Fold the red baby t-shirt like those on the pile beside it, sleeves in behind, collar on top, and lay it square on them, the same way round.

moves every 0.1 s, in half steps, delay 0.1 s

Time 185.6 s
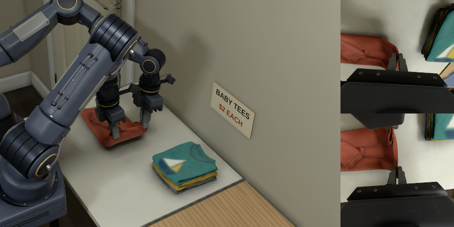C537 R470762578515599503553495415005e473646525 L493763592492599487556494417007e428674624

R475472535 L476470537495498497500
R474474538495500497500e489506524 L474472538495498497500
R474478538494500495500e488510529 L474476538495498497500
R473480540494502495500 L473480540495498497500
R473484540497502497500 L473484540495498497500
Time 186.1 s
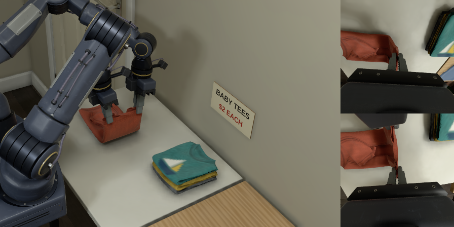C537 R464756587518598498553489416005e469648532 L486756602495598483557489418006e417670631

R471486543497500497500 L473486540495500497500
R471488543495500497500 L471488543495500497500
R471492543495500497500 L471492543495498497500
R471496543497500497500 L471496543497498497500
R472500544496500495500 L472498544497498497500
